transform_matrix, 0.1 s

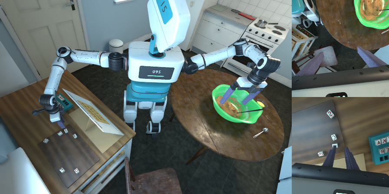R 276 -590 76, 0 1 -100, -94 -34 0, 32. L 337 424 430, 0 0 -100, 0 100 0, 128. Base. Camera 805 -179 1003, -64 14 -75, 7 99 12
right matrix: 0.338 -0.941 -0.002 0.276 -0.941 -0.338 0.006 -0.590 -0.006 0.000 -1.000 0.076; gripper: 0.032
left matrix: -1.000 -0.001 0.000 0.337 -0.001 1.000 0.000 0.424 0.000 0.000 -1.000 0.430; gripper: 0.128
base: 0.000 0.000 0.000

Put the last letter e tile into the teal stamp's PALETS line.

right matrix: 0.544 -0.839 -0.004 0.312 -0.839 -0.544 0.006 -0.544 -0.007 0.000 -1.000 0.070
